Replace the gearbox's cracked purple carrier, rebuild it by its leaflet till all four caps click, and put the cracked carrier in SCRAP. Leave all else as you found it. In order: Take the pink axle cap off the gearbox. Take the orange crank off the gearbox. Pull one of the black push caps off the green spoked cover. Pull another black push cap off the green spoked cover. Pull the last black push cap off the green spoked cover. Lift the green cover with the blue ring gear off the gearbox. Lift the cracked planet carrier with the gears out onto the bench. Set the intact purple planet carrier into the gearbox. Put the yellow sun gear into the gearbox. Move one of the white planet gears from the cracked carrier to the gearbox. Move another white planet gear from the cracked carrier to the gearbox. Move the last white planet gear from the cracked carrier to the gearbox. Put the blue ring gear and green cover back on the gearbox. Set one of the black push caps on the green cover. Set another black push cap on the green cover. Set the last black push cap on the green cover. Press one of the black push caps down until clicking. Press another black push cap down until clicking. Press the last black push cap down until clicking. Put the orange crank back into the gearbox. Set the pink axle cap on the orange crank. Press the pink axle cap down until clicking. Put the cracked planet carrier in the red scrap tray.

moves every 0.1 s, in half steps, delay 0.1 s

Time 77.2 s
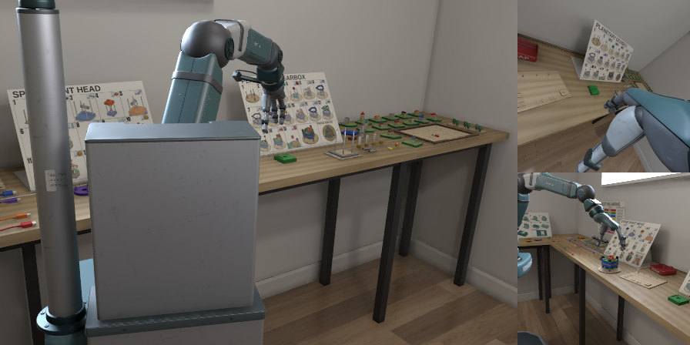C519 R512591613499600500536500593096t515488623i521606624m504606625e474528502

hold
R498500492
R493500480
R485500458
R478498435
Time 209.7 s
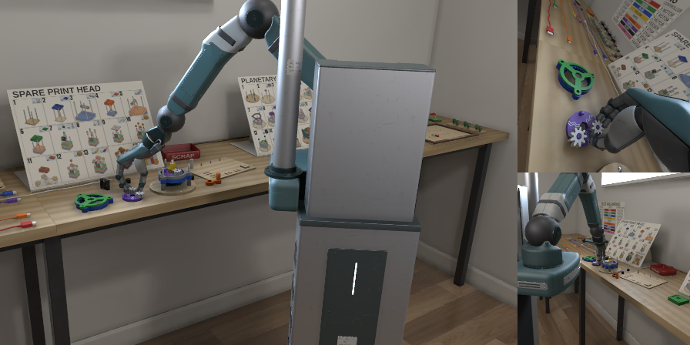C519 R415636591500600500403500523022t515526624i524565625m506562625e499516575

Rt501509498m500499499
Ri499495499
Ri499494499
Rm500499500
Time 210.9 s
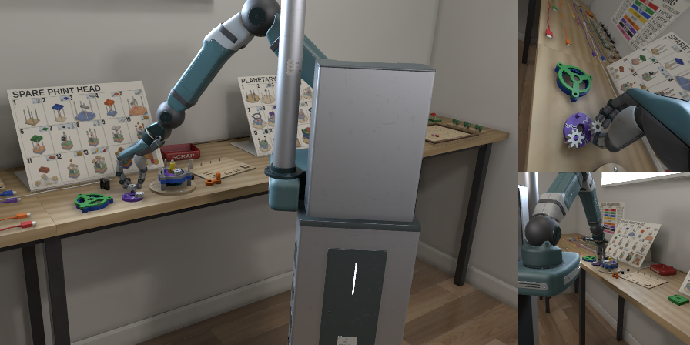C519 R415632591500600500403500523019t515529624i524564625m506562624e502513574

R525424517500504500500
R540418530500508500500
R562434544500512500500
R579456555500516500500t502505499
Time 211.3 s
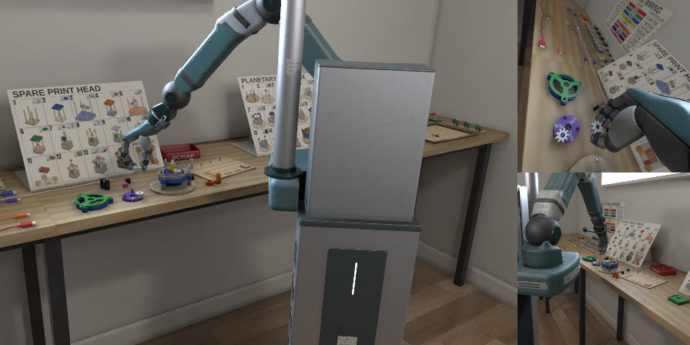C519 R421616595500600500404500527019t515529624i524564625m506562624e515503574

R588474563500518500500t502506499i499495499m500499500
R587486564501518498500t502507499
R579496558500516497500
R562504547500514497500t501507498i499494498
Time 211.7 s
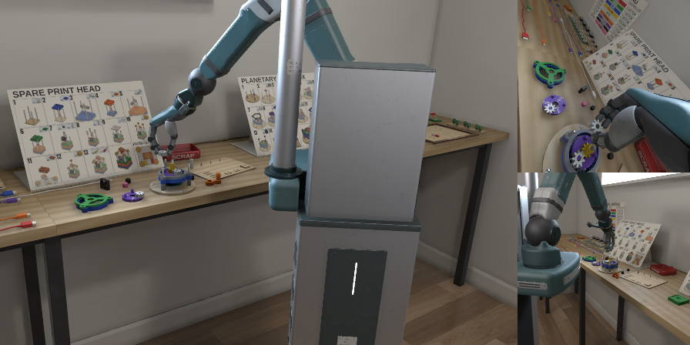C519 R439611608500600500408500539017t515530624i524564626m506561624e526497575

R538516530500510500500
R518522517i499493498m500498499
Rt501506499m500498500
R502504504
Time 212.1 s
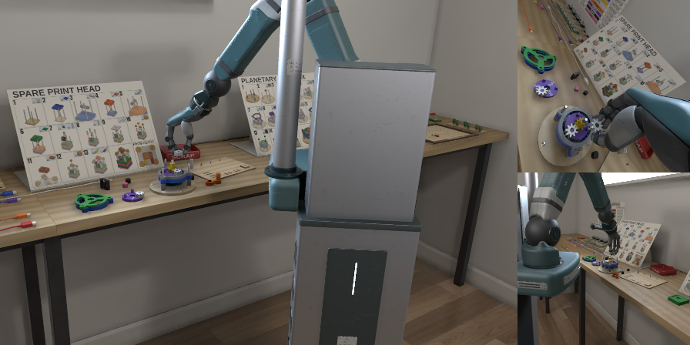C519 R446615613500600500411500545016t515531624i523563625m506560624e527497577

hold
hold
R500500500
hold
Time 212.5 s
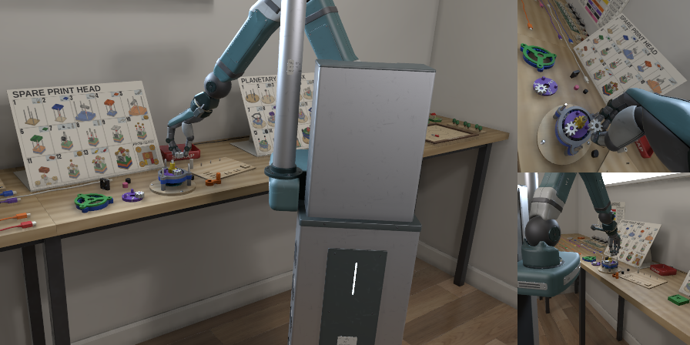C519 R446615613500600500411500545015t515531624i523563625m506559624e527497577

hold
R500486500500502500500
R499476502497504500500
R496478505495510503500
R494488508489518507500t501504499i500496499m500501500
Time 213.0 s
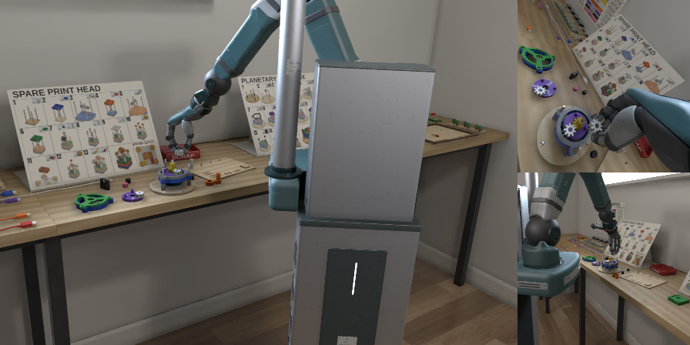C519 R445612613499600499411500546015t515531624i523563625m506559624e529496576

R491496511488524508500t501502499m500502500
R493504512485524509500
R494522511488520508500
R495540506492514507500t501504499
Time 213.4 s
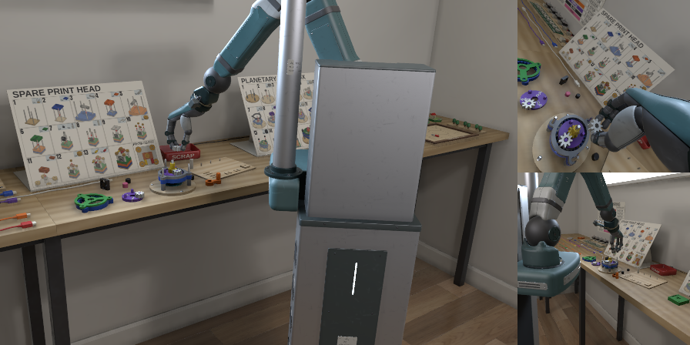C519 R444611615492599490420500560017t515530624i524562625m506561624e527497578

R498546503t501505499m500499500
R500544503499502502500
R500534500i499496499
R500524497
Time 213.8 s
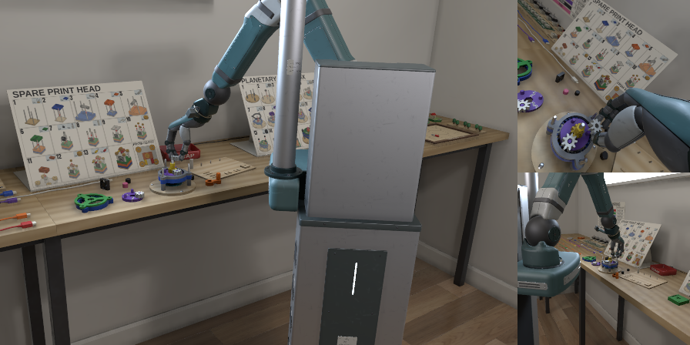C519 R443621616490599488423500564016t515530624i524562625m506560624e521501581

R501514498
R501508498
R500506500
R500506500
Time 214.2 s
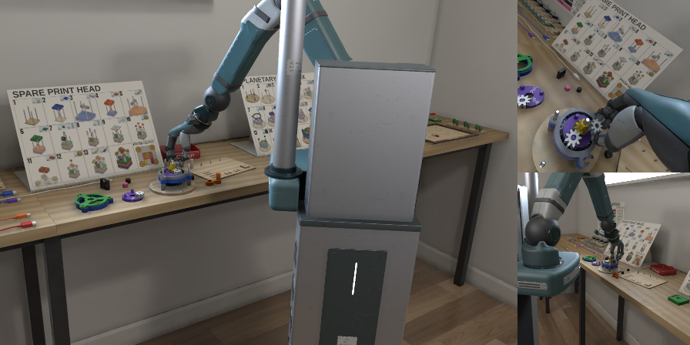C519 R443624615490599488423500564016t515530624i524563625m506560624e520502581

hold
R500500500501498498500
R500500500501496498500
R500500500501496498500
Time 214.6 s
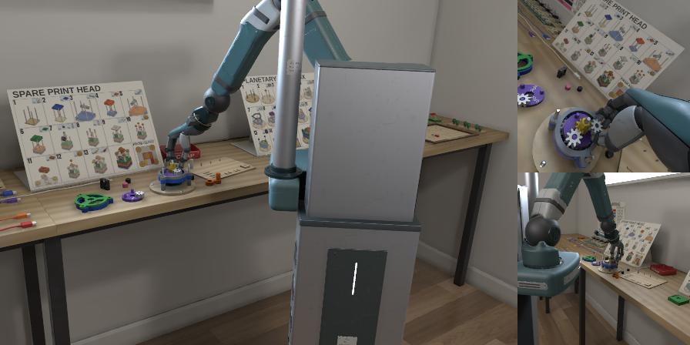C519 R443624615490599488422500563016t515530624i524563625m506560624e519502582

R500500500501496498500
R500500500501496498500
R498500499503496500500
R498500499503496500500
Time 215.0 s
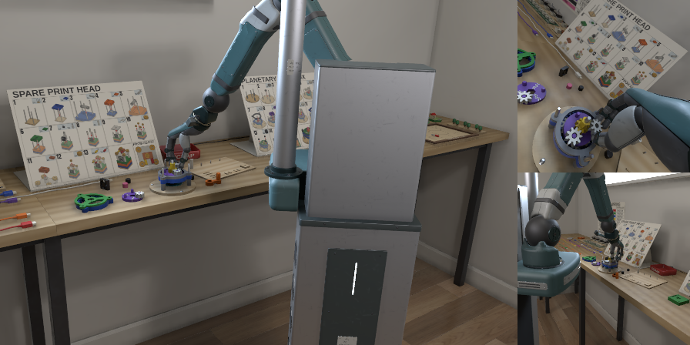C519 R443625615492599489421500561016t515530624i524563625m506560624e519503582

R501502498501496498500
R500502500501496498500
R498500499501496498500
R498500499501496498500
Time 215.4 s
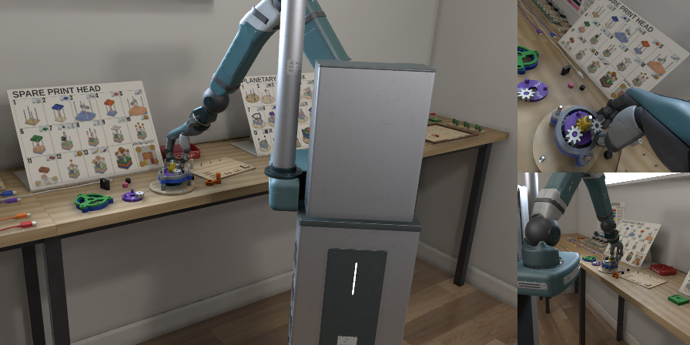C519 R443625615493599491419500559016t515530624i524563625m506560624e519503582

R500500500503496500500
R500500500503496500500
R498500499501496498500
R498500499502496497500
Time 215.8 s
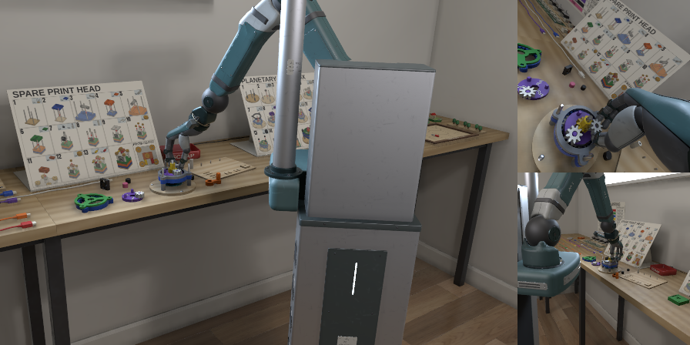C519 R443625615494600492418500557016t515530624i524563625m506560624e519503582

R500500500502496497500
R500502500501496498500t502505499i499495499
R498502499503496500500
R500502497503496500500
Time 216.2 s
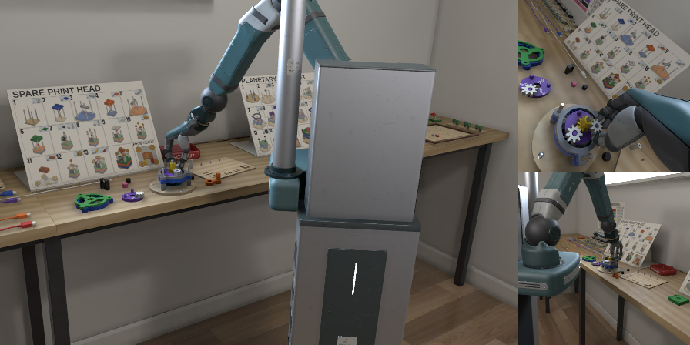C519 R442625615496600494416500554016t515530624i524562625m506560624e518503582

R501500498501496498500
R500500500501496498500
R500500500501496498500
R500502500501496498500
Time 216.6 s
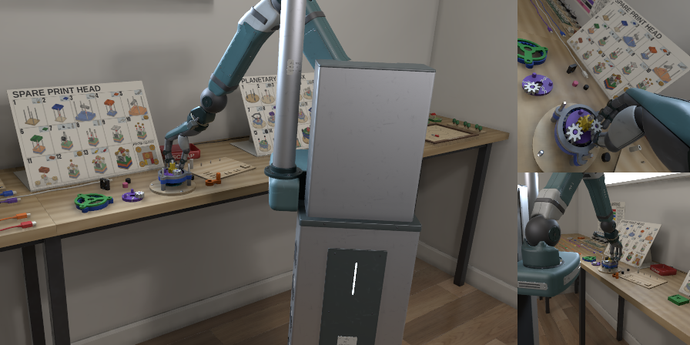C519 R442625615497600495414500552016t515530624i523562626m506560624e518503581

R500502500503496500500
R500500500503496500500
R498500499501496498500
R498500499501496498500
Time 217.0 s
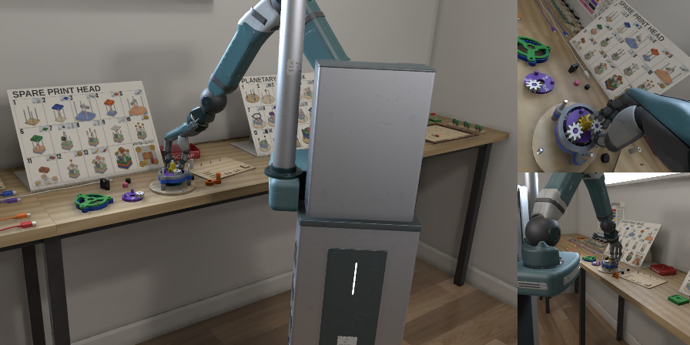C519 R442625615498600497413500549016t515530624i523562626m506560624e518503581

R500502500501496498500
R500502500503496500500
R500502500503496500500
R500500500502496497500t501504500i500497499
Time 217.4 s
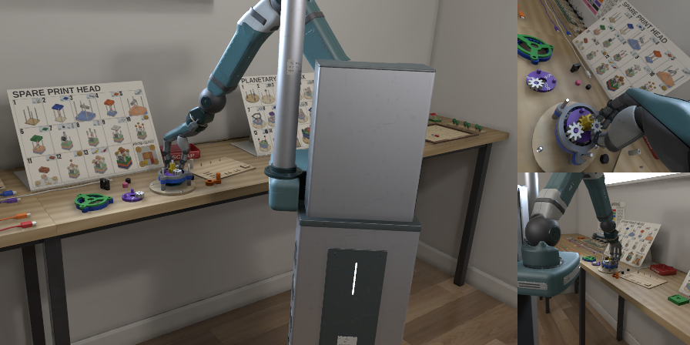C519 R442626615499600499412499547016t515530624i523562626m506560624e518503581

R500500500501496498500m500501500
hold
R500500500500498500500
hold
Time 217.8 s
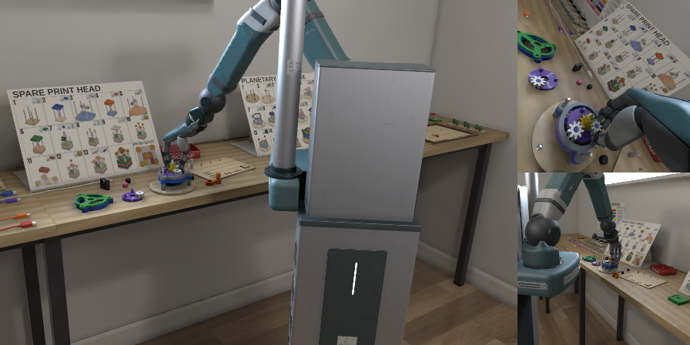C519 R442626615500600500411500545017t515530625i524562626m506561624e518503581

hold
R500500500500500500500
Ri499496499
Rt502505499m500499500
hold
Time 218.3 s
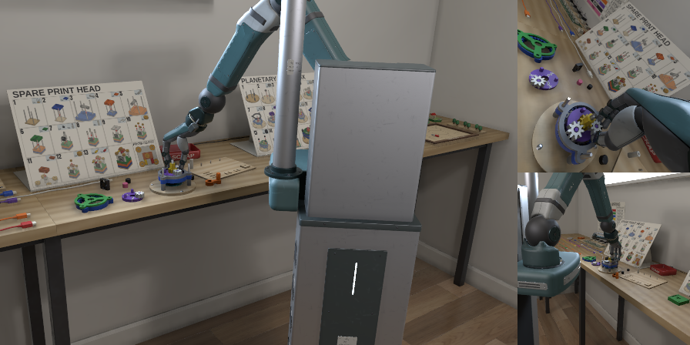C519 R442626615500600500410500545017t515530625i524562626m506561624e518503581

hold
Rt501502499i500498499
Rt500499500i500499500m500501500
Rt500498500i500502500m500503500
Rt500496500i500505500m500505500
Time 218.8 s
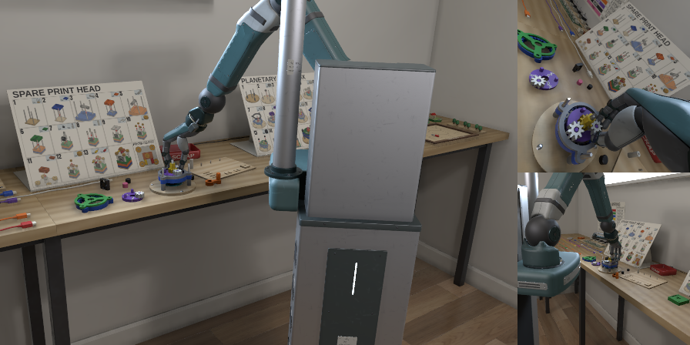C519 R442626615500600500410500545017t515529625i524563626m506560624e518503581

Rt500493500i500508500m500507501
R500500500t501494500i500509500m500506501
hold
Ri500509500m500502500
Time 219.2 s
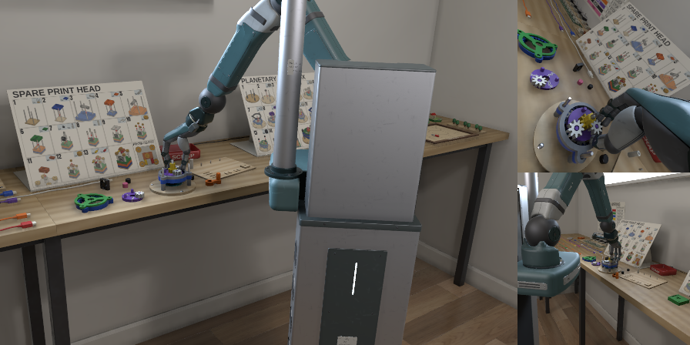C519 R442626614500600500410500544028t515523625i524565625m506567625e518503581

Rt501499499i500509501
Ri500510501m500501500
R496494505
R496484505t500501500i501510501
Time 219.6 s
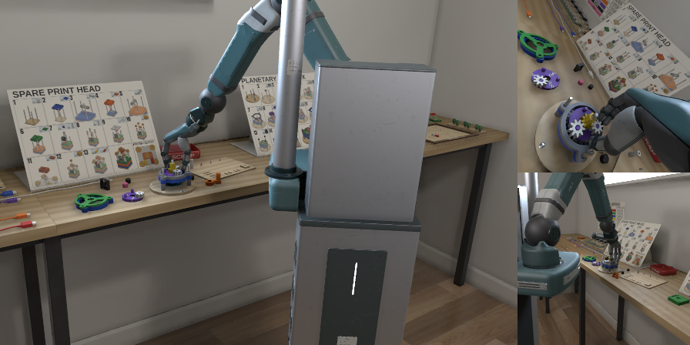C519 R442626614500600500410500544031t516522624i523567624m506569625e518503581

R498466506i501510501
R498444506t500502500
R495440496500498500500i500504501
R486450479500494500500t499501500i500497500
